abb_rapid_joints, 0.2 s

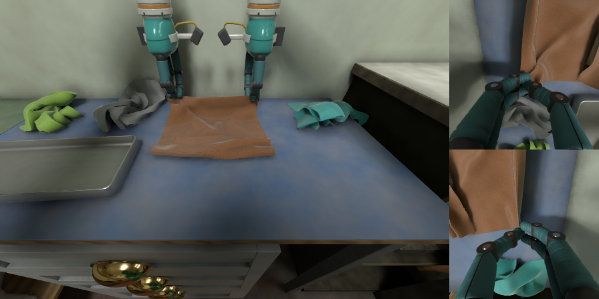R joints 84 24 -68 52 79 -86 44, 580 -71 881, 1 0 -100, 100 1 1, 0, tips 0 -9 146, 12 2 147, -12 1 147. L joints 106 30 -122 59 128 -58 35, 583 126 881, 3 0 -100, -100 1 -3, 0, tips 0 4 145, 12 2 146, -12 2 145. Torso joints 486. Base. Head 0 43. Camera 191 0 1049, 73 0 -68, 0 -100 0
T_ROB_R: MoveAbsJ [84.3,24.1,-68.1,52.4,79.2,-85.7,43.7], vmax, fine, tool0;
T_ROB_R: g_MoveTo 0.0;
T_ROB_R: Set_thumb [0.0,-9.0,146.3];
T_ROB_R: Set_index [11.5,1.8,146.6];
T_ROB_R: Set_middle [-11.5,1.0,146.8];
T_ROB_L: MoveAbsJ [106.1,30.2,-121.8,59.3,127.7,-58.2,35.4], vmax, fine, tool0;
T_ROB_L: g_MoveTo 0.0;
T_ROB_L: Set_thumb [0.0,4.2,144.7];
T_ROB_L: Set_index [11.5,2.3,145.5];
T_ROB_L: Set_middle [-11.5,2.5,145.2];
Set_torso [486.5];
Set_base [0.0,0.0,0.0];
Set_head [0.0,42.9];

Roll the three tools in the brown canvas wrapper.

T_ROB_R: MoveAbsJ [85.4,26.1,-67.1,56.2,80.2,-88.4,45.6], vmax, fine, tool0;
T_ROB_R: Set_thumb [0.0,17.4,131.3];
T_ROB_R: Set_index [11.5,-16.7,136.3];
T_ROB_R: Set_middle [-11.5,-18.3,136.6];
T_ROB_L: MoveAbsJ [109.4,32.2,-122.6,63.4,128.7,-58.7,36.6], vmax, fine, tool0;
T_ROB_L: Set_thumb [0.0,-16.8,131.7];
T_ROB_L: Set_index [11.5,17.8,136.4];
T_ROB_L: Set_middle [-11.5,16.4,136.5];
